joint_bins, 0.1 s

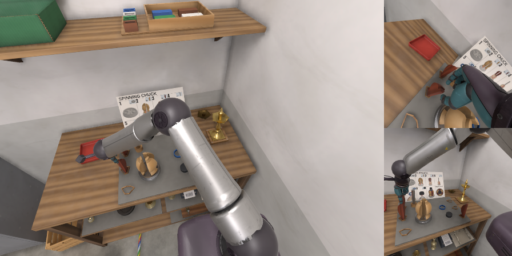R joints -31 62 34 77 95 -41 -91, 498 477 182, -3 -1 -100, 95 32 -3, 17, tips 15 24 124, 15 70 125, 6 44 74, -9 40 66, -21 39 59. Torso joints 880. Camera 20 148 912, 65 -8 -75, -11 -99 0

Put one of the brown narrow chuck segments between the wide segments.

127 131 126 127 125 130 131 34 128 131 128 128 124 128 128 128 128 128 128 128 128 128 128 128
